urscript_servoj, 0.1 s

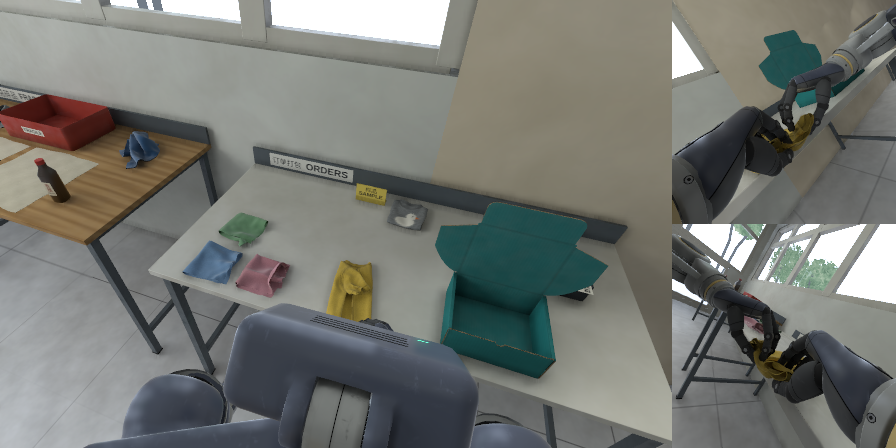R joints -2 -4 4 96 75 -54 -73, 466 -31 26, 37 56 -74, 53 52 67, 19, tips 15 30 124, 21 64 125, 4 64 125, -13 64 122, -27 66 110. L joints 91 19 -107 94 94 -39 -74, 460 28 19, 33 -59 -73, -50 55 -67, 1, tips 16 -39 123, 21 -54 124, 4 -56 124, -12 -52 122, -28 -54 109. Torso joints 547. Base. Camera -62 0 923, 75 7 -66, 13 -99 4
servoj([-0.0407, -0.0684, 0.0611, 1.6815, 1.3100, -0.9361, -1.2750]) # right
rq_move(204) # right
set_thumb([0.015, 0.030, 0.124]) # right
set_index([0.021, 0.064, 0.125]) # right
set_middle([0.004, 0.064, 0.125]) # right
set_ring([-0.013, 0.064, 0.122]) # right
set_little([-0.027, 0.066, 0.110]) # right
servoj([1.5888, 0.3269, -1.8666, 1.6331, 1.6366, -0.6873, -1.2851]) # left
rq_move(251) # left
set_thumb([0.016, -0.039, 0.123]) # left
set_index([0.021, -0.054, 0.124]) # left
set_middle([0.004, -0.056, 0.124]) # left
set_ring([-0.012, -0.052, 0.122]) # left
set_little([-0.028, -0.054, 0.109]) # left
set_torso([0.547])
set_base([0.000, 0.000, 0.0000])

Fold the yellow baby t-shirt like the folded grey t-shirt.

servoj([-0.0378, -0.0731, 0.0641, 1.6806, 1.3154, -0.9405, -1.2827]) # right
rq_move(222) # right
set_thumb([0.015, 0.038, 0.122]) # right
set_index([0.021, 0.061, 0.124]) # right
set_middle([0.004, 0.062, 0.124]) # right
set_ring([-0.013, 0.060, 0.122]) # right
set_little([-0.027, 0.061, 0.109]) # right
rq_move(255) # left
set_thumb([0.016, -0.041, 0.122]) # left
set_index([0.021, -0.052, 0.123]) # left
set_middle([0.004, -0.055, 0.124]) # left
